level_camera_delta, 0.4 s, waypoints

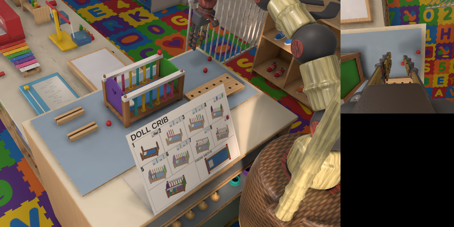R 169 883 1381, -9 99 12, 79 0 61, 38. Base. Camera 1037, 4 70 71, 100 -5 0

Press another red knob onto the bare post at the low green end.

R588581568497498497500 B500500500
